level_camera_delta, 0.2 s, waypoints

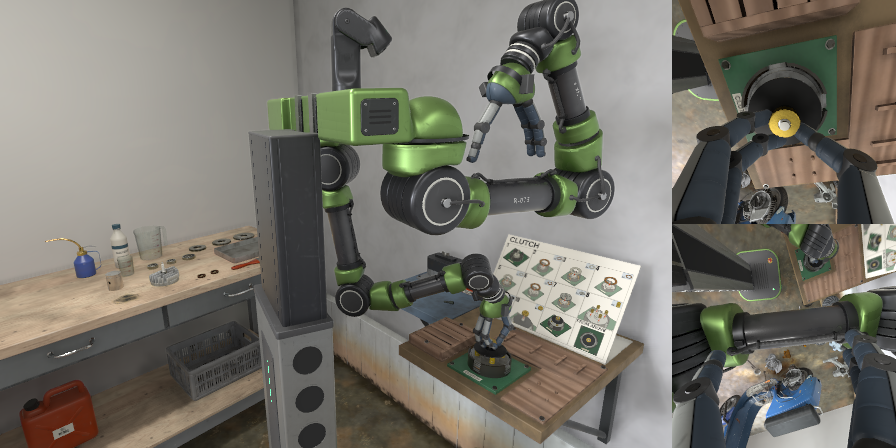R 313 89 780, 0 100 0, 93 0 36, 126, tips 0 -75 146, 12 74 147, -12 74 147. L 415 648 1028, -1 100 -1, 94 1 35, 14, tips 0 19 143, 12 -20 147, -12 -4 142. Base. Camera 1576, -1 27 96, 100 4 0

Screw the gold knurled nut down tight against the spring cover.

R499500501500500500500 L498500504500525499486t500474487i500534483m500504498 B500500500
